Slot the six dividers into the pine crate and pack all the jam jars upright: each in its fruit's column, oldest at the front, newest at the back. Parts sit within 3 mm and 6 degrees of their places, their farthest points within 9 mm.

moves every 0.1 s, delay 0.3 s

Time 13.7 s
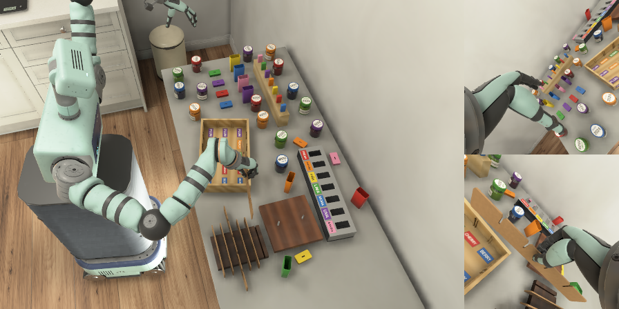C556 R513784430500600497599500514000t513534604i517545605m504545605e449756369 L451727552500600500401500489081t513510603i518411604m503410605e359706567

R486499549499503500500
R486502548500503499500
R487512543500503499500
R489522535500503500500
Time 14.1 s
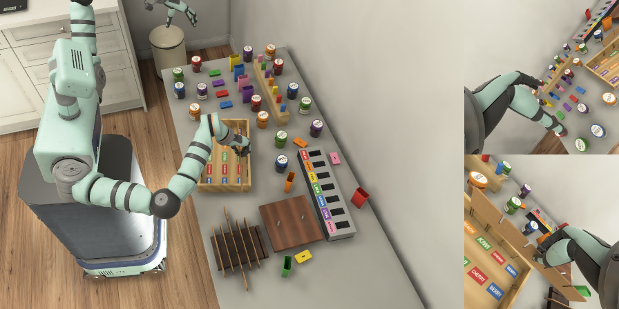C556 R506784452500600496600501509000t513534604i517545605m504545605e453753386 L451727552500600500401500489081t513510603i518411604m503410605e359706567

R493526521500503500500
R497525508
R498515501
R499504498
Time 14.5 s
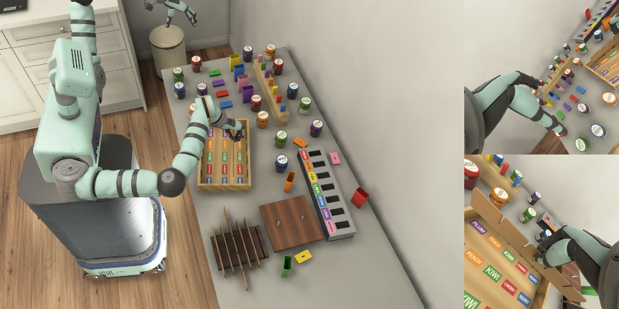C556 R501791470500600495600500504000t513534604i517545605m504545605e455756400 L451727552500600500401500489081t513510603i518411604m503410605e359706567

hold
hold
hold
hold
